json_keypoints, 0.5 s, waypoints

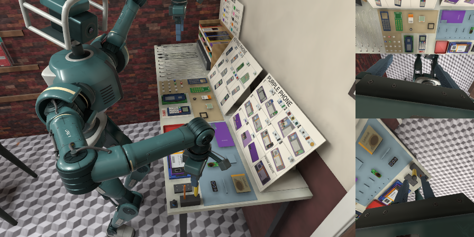R 491 -323 148, -1 0 -100, -30 -95 1, 32. L 381 263 401, 0 0 -100, 0 -100 0, 110. Base. Camera 488 -760 776, -9 75 -65, 99 11 -2
{"right": {"points": [491.9, -322.2, 267.9, 498.9, -297.9, 147.8, 483.2, -347.3, 148.1]}, "left": {"points": [381.4, 263.2, 520.7, 381.4, 198.1, 400.7, 381.4, 328.1, 400.6]}, "base": [0.0, 0.0, 0.000]}

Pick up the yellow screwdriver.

{"right": {"points": [492.9, -321.0, 218.4, 500.4, -296.8, 98.3, 484.0, -345.9, 98.5]}, "left": {"points": [381.4, 263.4, 520.4, 381.4, 198.3, 400.4, 381.4, 328.3, 400.3]}, "base": [0.1, 0.0, 0.000]}
